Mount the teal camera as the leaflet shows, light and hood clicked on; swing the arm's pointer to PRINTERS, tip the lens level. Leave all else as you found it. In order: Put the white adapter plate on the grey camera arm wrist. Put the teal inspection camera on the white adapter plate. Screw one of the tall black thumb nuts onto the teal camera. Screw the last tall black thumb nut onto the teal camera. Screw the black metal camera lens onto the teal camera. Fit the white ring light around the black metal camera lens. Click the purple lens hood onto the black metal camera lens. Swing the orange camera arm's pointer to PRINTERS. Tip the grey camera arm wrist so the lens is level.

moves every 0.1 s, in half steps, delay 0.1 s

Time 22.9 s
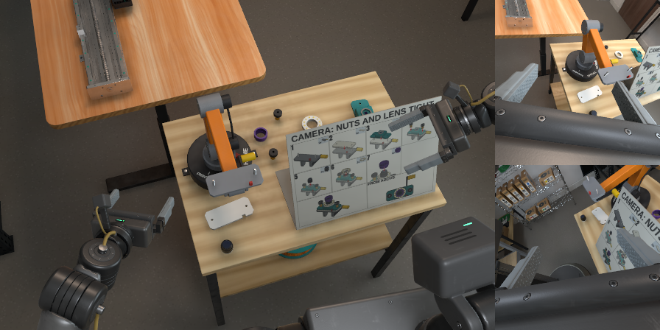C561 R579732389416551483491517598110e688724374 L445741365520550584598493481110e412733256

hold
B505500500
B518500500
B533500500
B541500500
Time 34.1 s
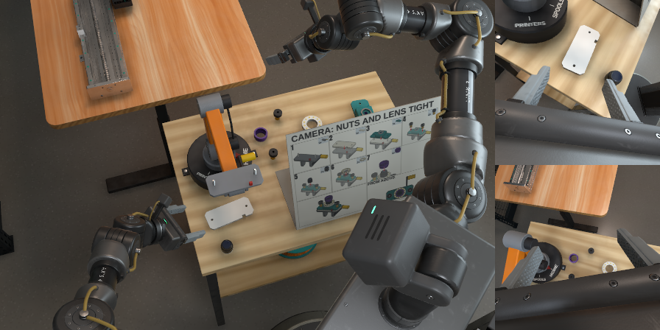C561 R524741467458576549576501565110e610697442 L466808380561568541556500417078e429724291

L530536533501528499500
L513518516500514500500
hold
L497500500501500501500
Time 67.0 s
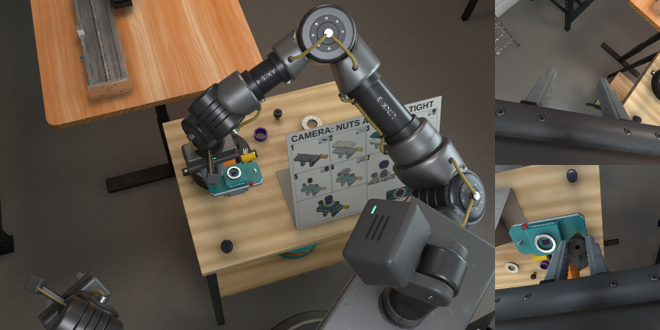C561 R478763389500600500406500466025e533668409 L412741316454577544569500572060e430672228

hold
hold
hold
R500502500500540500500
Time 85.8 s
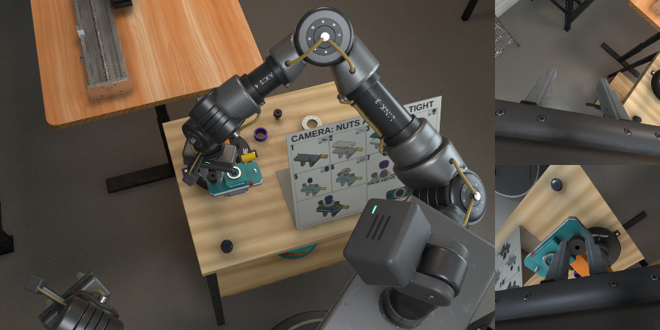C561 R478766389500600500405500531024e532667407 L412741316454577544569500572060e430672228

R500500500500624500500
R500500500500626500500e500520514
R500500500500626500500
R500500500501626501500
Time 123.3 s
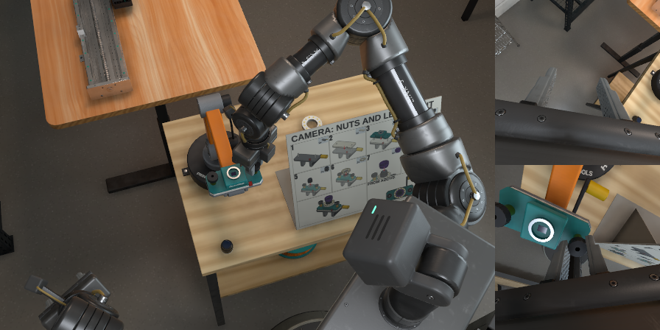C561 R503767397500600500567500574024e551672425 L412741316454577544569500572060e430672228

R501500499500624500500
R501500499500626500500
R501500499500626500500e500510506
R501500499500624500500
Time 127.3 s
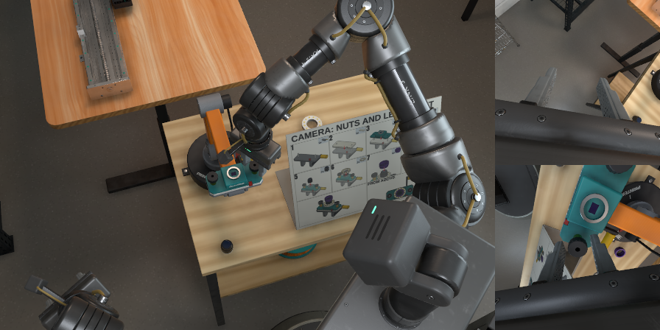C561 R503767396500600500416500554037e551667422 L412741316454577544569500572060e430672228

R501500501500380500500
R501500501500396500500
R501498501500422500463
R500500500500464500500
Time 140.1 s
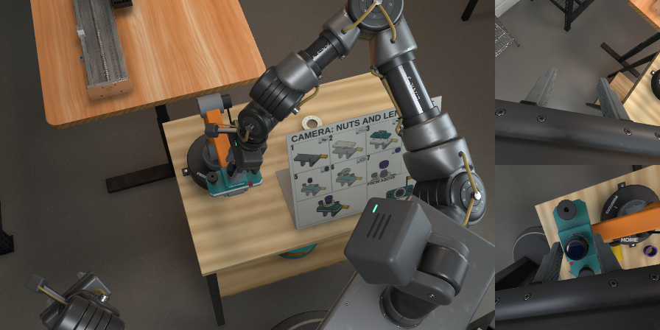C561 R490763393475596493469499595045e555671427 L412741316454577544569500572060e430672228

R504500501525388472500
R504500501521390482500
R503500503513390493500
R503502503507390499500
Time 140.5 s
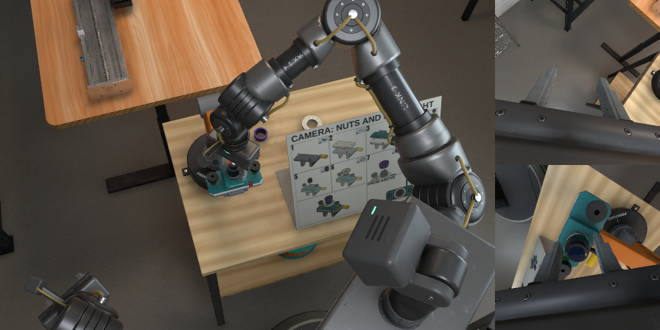C561 R490764392498600498412500547045e543665416 L412741316454577544569500572060e430672228

R501500501503392500500e496498493
R500500500500408500500
R500500500500430500460
R500500500500460500460
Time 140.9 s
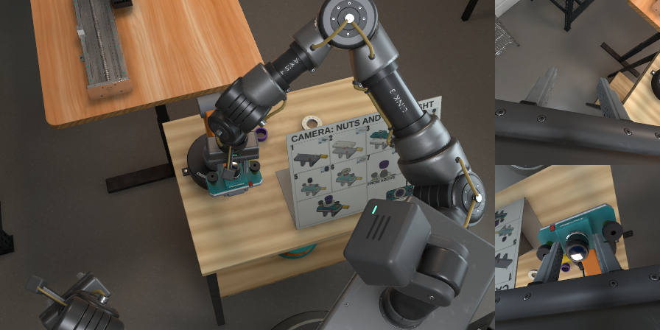C561 R491764392500600500402500478045e542664413 L412741316454577544569500572060e430672228

R500498500500484500460
hold
R500500500500500500468
hold
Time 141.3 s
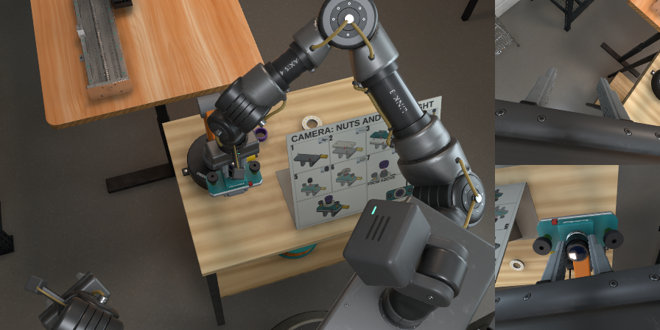C561 R491764393500600500408500461031e542663413 L412741316454577544569500572060e430672228

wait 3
R500502500
hold
hold
R500502500500542500500
R500502500500584500500
R500502500500612500500
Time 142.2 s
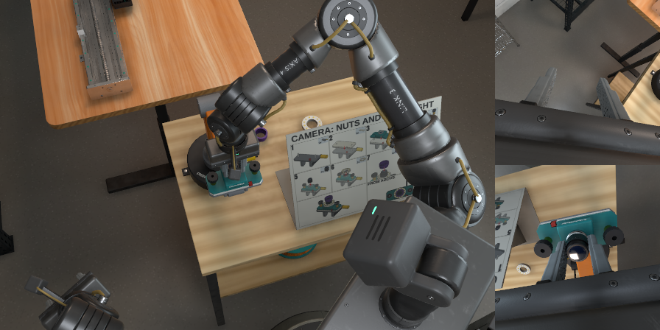C561 R491764393500600500402500478030e542664413 L412741316454577544569500572060e430672228

R500502500500622500500e500516511
R500502500500628500500
R500502500500630500500
R500502500500628500500
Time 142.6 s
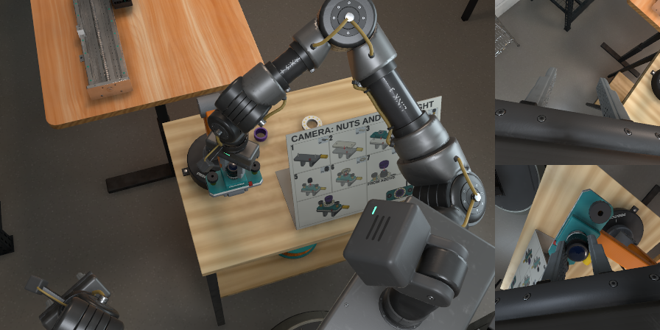C561 R491764393499600500418500557030e542667416 L412741316454577544569500572060e430672228

R500502500499628499500e496516510
R500502500499628499500
R500502500499628499500
R500502500499628499500
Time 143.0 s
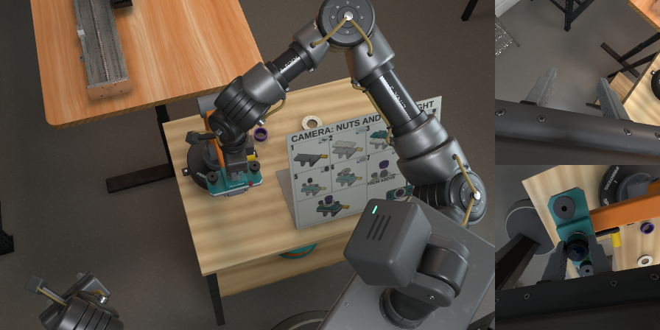C561 R491764393499600500492500600030e542670419 L412741316454577544569500572060e430672228

R500502500499628499500e496520507
R500502500499628499500
R500502500499628499500
R499502499499628499500e499504501
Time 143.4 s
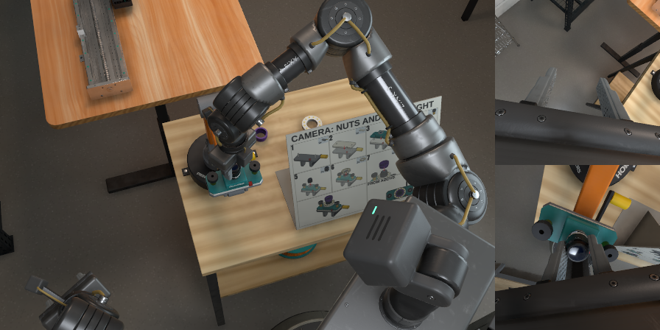C561 R491764393500600500571500570030e542674420 L412741316454577544569500572060e430672228

R499502499497628500500e501490496
R499504499500626500500
R499504499500628500500
R499504499499626501500e501500501
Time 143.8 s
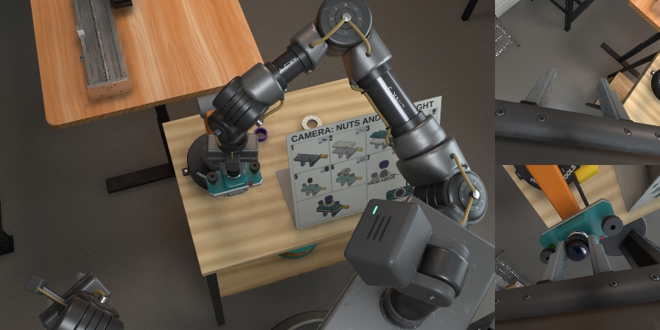C561 R491764393500600501599500490030e542674420 L412741316454577544569500572060e430672228

R499504499499626501500
R499504499500628500500e500504503
R499504499497628500500e501508504
R499504499499628501500e503492497
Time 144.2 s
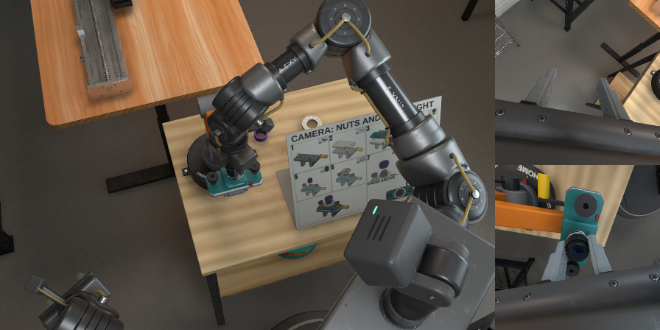C561 R491764393500600500556500417030e541675421 L412741316454577544569500572060e430672228

R499504499500624500500
R499504499500604500500
R499504499499582501500
R499504499499548501500
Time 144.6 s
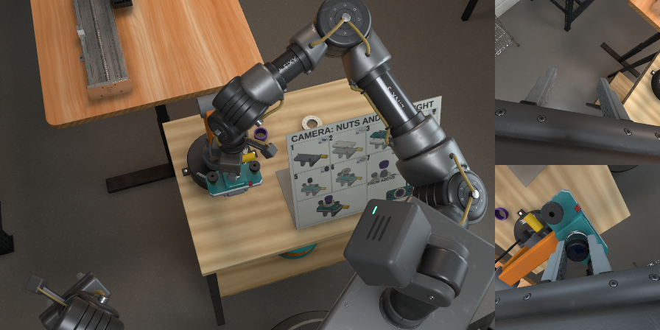C561 R491764393500600500481500402030e541675421 L412741316454577544569500572060e430672228

hold
hold
hold
R499504499500490500513
R499504499500474500500e500494497
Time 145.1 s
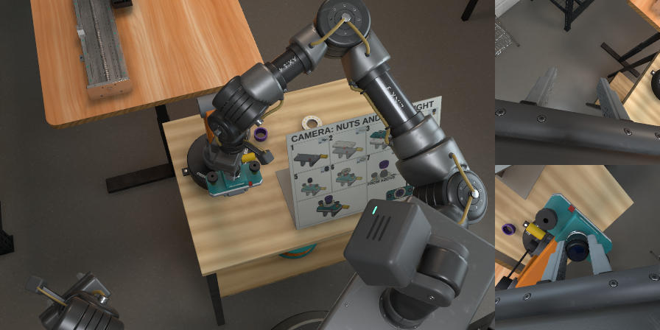C561 R491764393500600500467500406030e541676421 L412741316454577544569500572060e430672228

R499502499500436500500
R500500500500400500500
R503498500500378500500e504482493
R503498500500376500500
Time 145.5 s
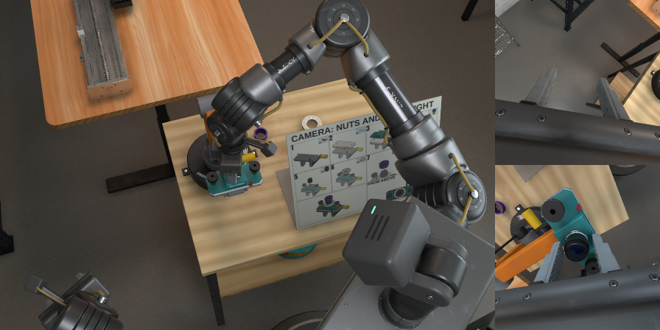C561 R490765392500600500506500400043e541675421 L412741316454577544569500572060e430672228

R500498500500374500500e501482490
R499500501500374500500
R500500500500374500500e500480489
R500500500500374500500
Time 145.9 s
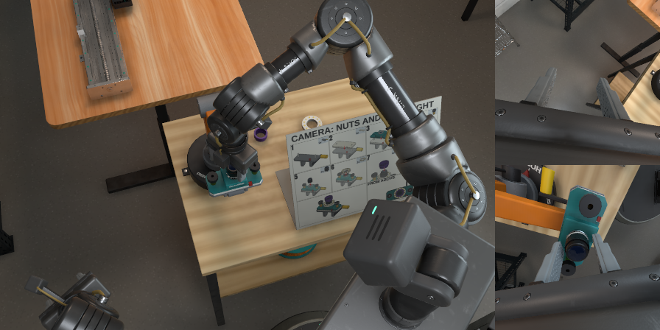C561 R490764393500600500580500439043e542671419 L412741316454577544569500572060e430672228

R500498500500374500500
R500500500500376500500e501482487
R500500500500376500500
R500500500500376500500
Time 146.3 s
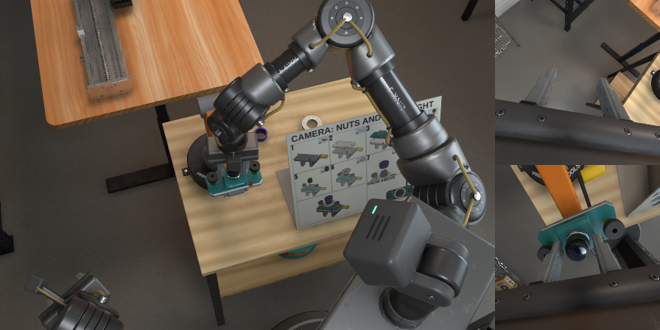C561 R490764393500600500598500522043e542668417 L412741316454577544569500572060e430672228

R500498500500374500500e500480486
R501498501500376500500
R501498499500376500500
R501500499500376500500e501500501
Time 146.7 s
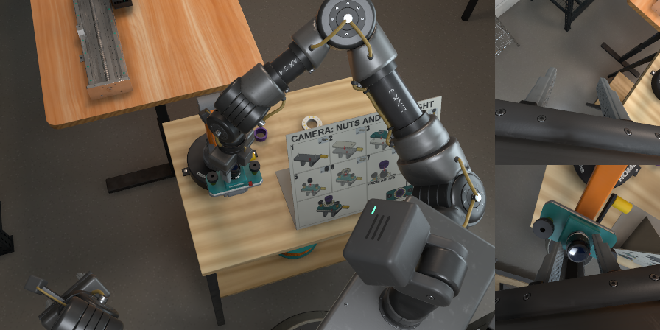C561 R490764393500600500547500588043e541664414 L412741316454577544569500572060e430672228

R500500500500374500500
R500500503500374500500
R501500501500376500500e503502503
R501500499499376501500
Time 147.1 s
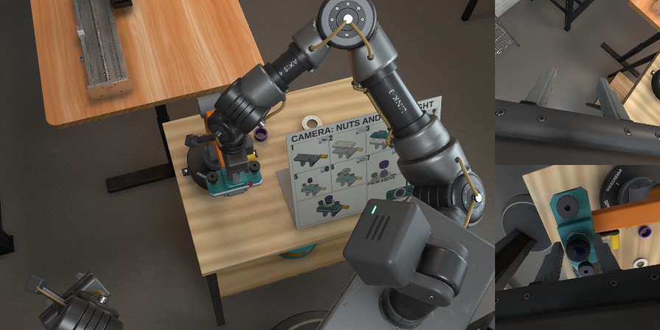C561 R490764393500600500464500593043e541663413 L412741316454577544569500572060e430672228

R500500497500374500500
R499498501500376500500e499500501
R500498500500374500500
R500500500500378500500
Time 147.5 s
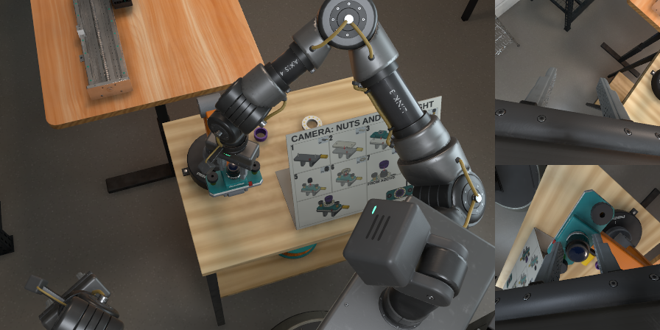C561 R490764393500600500406500533043e542663413 L412741316454577544569500572060e430672228

R501500501500396500500
R500500500500422500460
R500500500500464500460
R500500500500506500460
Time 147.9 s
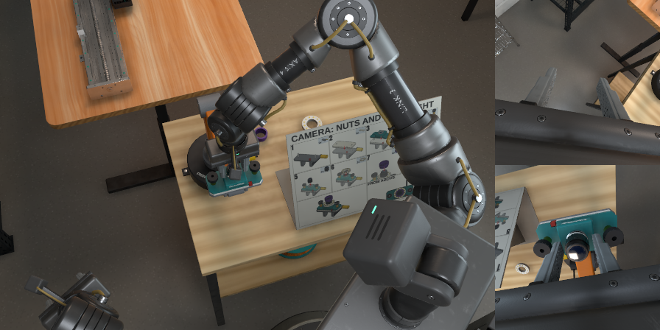C561 R490764393500600500407500463043e542662412 L412741316454577544569500572060e430672228

R500500500500558500460
R500500500500600500500e500512508
R500500500500622500500
R500500500500624500500
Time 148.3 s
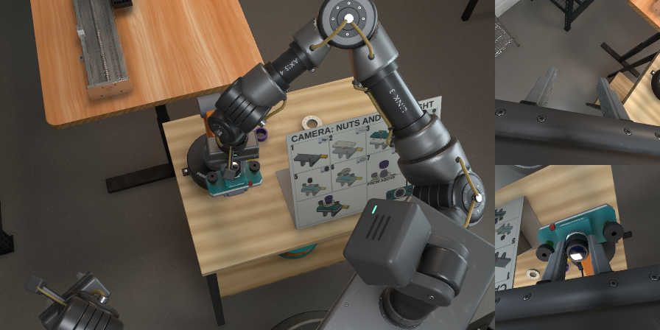C561 R491764393500600500400500494031e542663413 L412741316454577544569500572060e430672228

R500500500500626500500
R500500500500626500500e499514510
R500500500500626500500
R500500500500626500500
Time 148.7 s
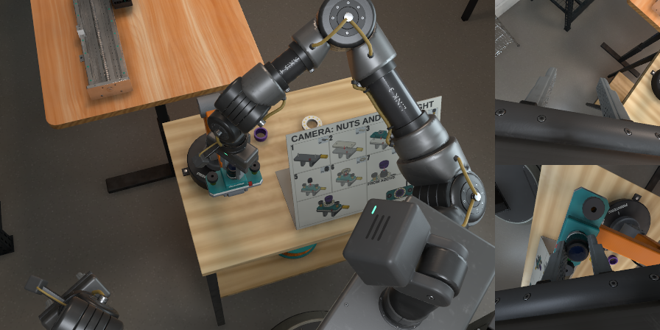C561 R491764393500600500430500571031e542667416 L412741316454577544569500572060e430672228

R500500500500624500500
R500500500500624500500e500514508
R500500500500626500500
R500500500500626500500
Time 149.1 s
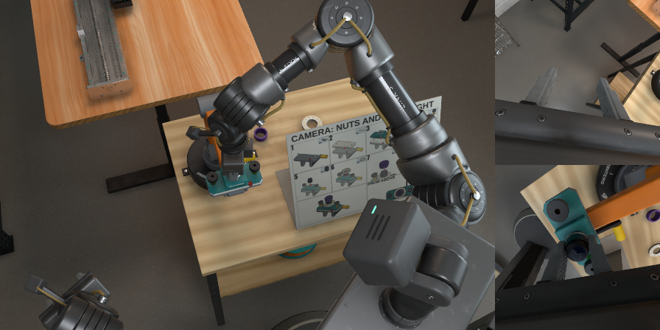C561 R491764393500600500508500600031e542670418 L412741316454577544569500572060e430672228

R500500500499626501500
R500500500499626501500e500514508
R500500500500626500500
R499500499500624500500
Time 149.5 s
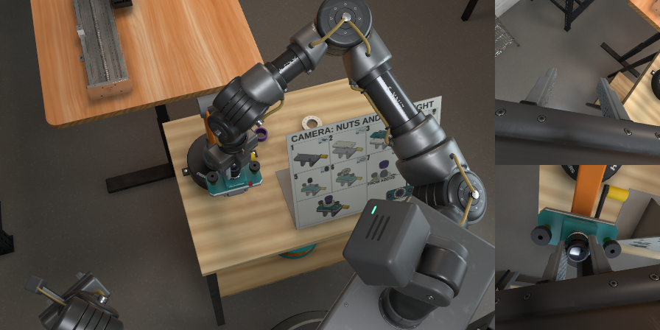C561 R491764393500600500581500558031e542674420 L412741316454577544569500572060e430672228

R499500499499624501500e501502501
R500502500499624501500e503492497
R500502500500624500500
R500502500500626500500e501506504
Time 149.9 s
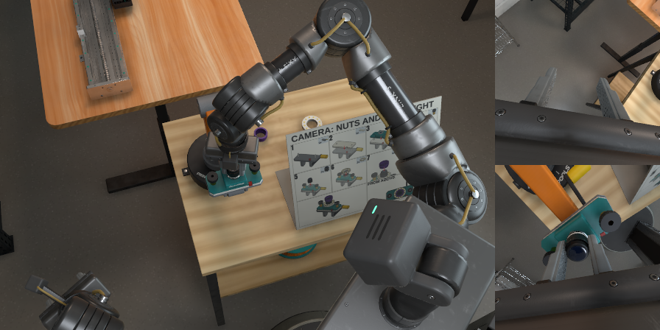C561 R491764393500600500597500476031e542674420 L412741316454577544569500572060e430672228

R500502500499626501500e501496499
R500502500500626500500
R499502499500626500500
R499502499500622500500e500516508
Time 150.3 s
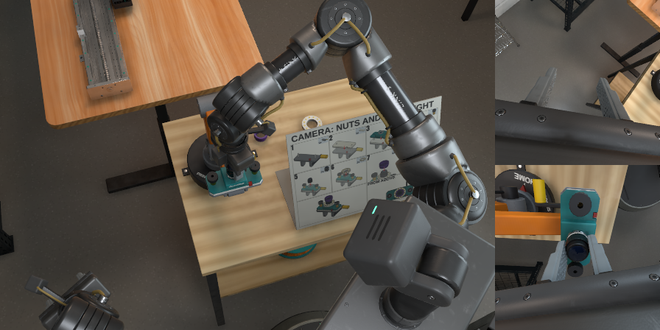C561 R491764393500600500545500411031e542674420 L412741316454577544569500572060e430672228

R499502499500602500500
R500502500500580500500e501490496
R500502500500546500500
hold
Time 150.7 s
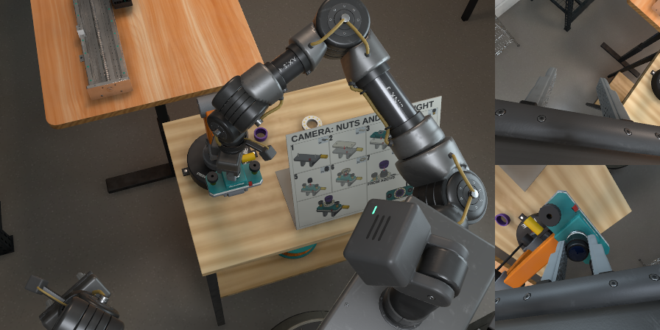C561 R491764393500600500475500403031e542676421 L412741316454577544569500572060e430672228

hold
hold
hold
R499502499500490500512
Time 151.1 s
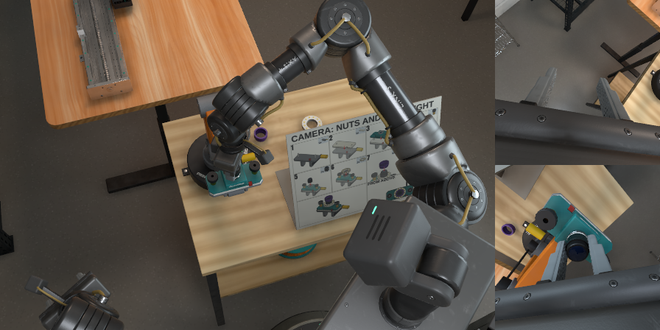C561 R491764393500600500467500406031e542675421 L412741316454577544569500572060e430672228

R499502499500474500500
R500502500500436500500e501486493
R500502500500398500500
R500498500500378500500
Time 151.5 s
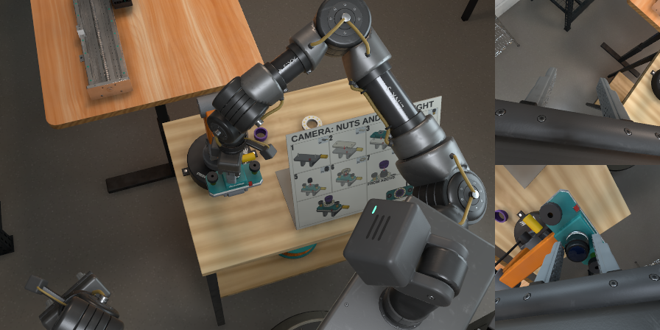C561 R490765393500600500495500400043e541674420 L412741316454577544569500572060e430672228

R501498499500374500500e501482490
R501498499500374500500
R500500500500376500500
R500500500500376500500e500482489
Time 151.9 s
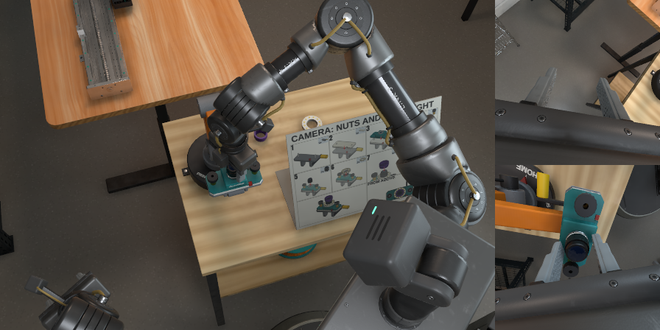C561 R491764392500600500573500432043e542670418 L412741316454577544569500572060e430672228

R500500500500376500500
R500498500500374500500
R500498500500376500500e501480487
R500500500500374500500
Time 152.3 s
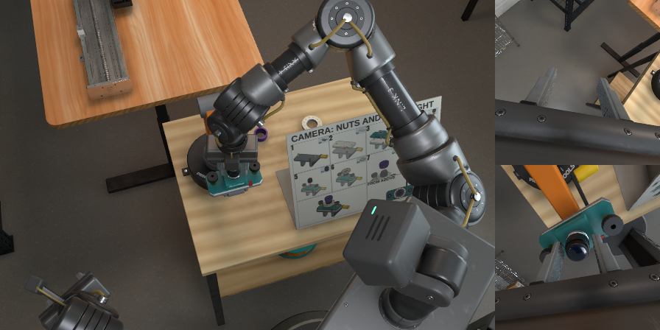C561 R490764393500600500599500511043e542667416 L412741316454577544569500572060e430672228

R501500501500376500500
R500500500500374500500
R500500500499374501500e501496499
R500500500499374501500
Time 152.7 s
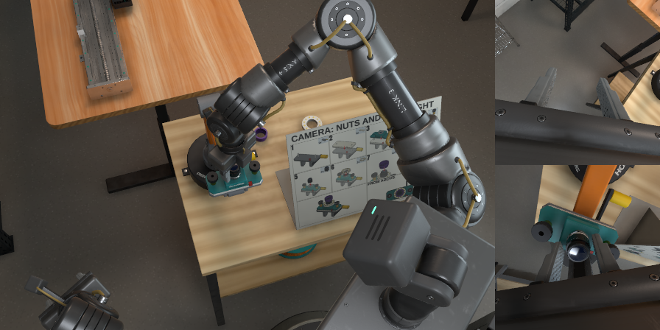C561 R490764392500600500557500582043e541664414 L412741316454577544569500572060e430672228

R501500501500376500500
R501500501501376501500e501502501
R500498500500374500500
R500500500500376500500e500504503
